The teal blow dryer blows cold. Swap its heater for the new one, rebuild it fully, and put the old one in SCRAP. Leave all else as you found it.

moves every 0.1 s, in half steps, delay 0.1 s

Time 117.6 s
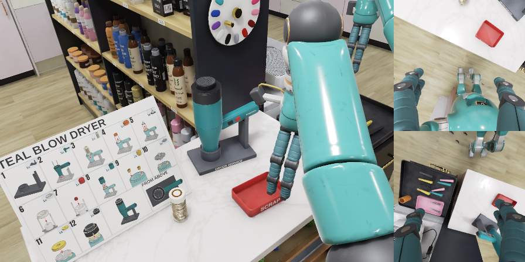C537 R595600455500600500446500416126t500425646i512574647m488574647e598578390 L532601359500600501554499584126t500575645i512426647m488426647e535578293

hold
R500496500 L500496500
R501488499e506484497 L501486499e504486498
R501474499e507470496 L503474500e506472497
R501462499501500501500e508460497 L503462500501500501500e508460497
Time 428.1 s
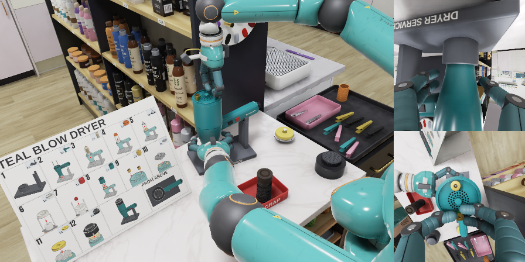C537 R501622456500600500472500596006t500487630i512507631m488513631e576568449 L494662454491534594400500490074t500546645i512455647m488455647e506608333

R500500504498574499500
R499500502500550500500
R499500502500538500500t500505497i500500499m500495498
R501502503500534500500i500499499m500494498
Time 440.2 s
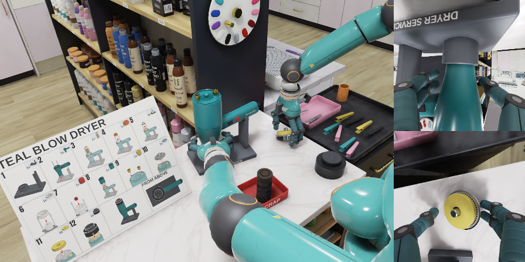C537 R559678474500600500545500411078t500452646i512547647m488547647e618575456 L494662454491534594400500490074t500546645i512455647m488455647e506608333

R501500498
R503500497
hold
R501498498
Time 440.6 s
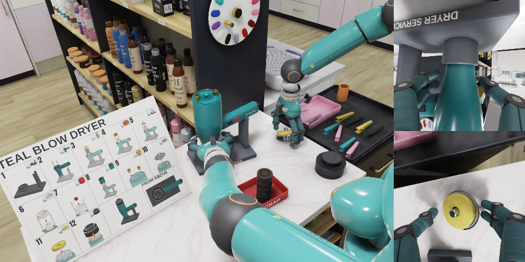C537 R560678473500600500545500411080t500451646i512548647m488548647e618575456 L494662454491534594400500490074t500546645i512455647m488455647e506608333

R501488498
R501474498
R500460500
R500454500
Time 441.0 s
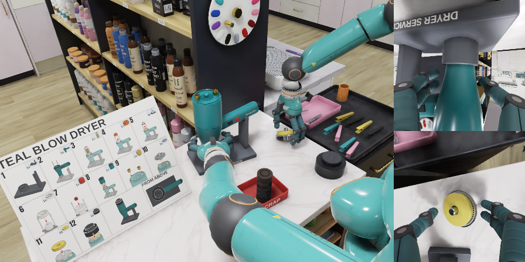C537 R560675473500600500545500411080t500451646i512548647m488548647e619573455 L494662454491534594400500490074t500546645i512455647m488455647e506608333

R498462499
R500474500
R500488500
hold
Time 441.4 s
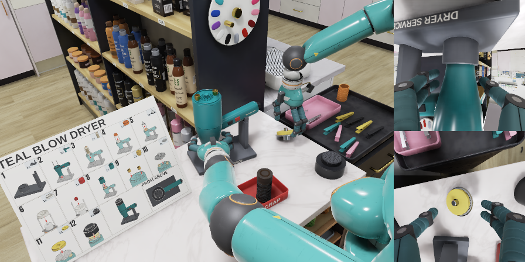C537 R560667473500600500545500411080t500451646i512548647m488548647e622571454 L494662454491534594400500490074t500546645i512455647m488455647e506608333

hold
R500500500
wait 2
R498500514500510500500
R498500532500522500500
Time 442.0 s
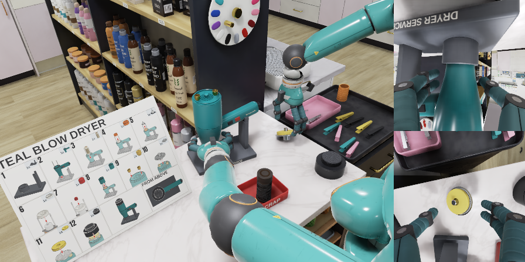C537 R560667473500600500545500411080t500451646i512548647m488548647e623570454 L494662454491534594400500490074t500546645i512455647m488455647e506608333

R497502544500534500500
R497506550500540500500
R497512538500534500500
R499516517500522500500
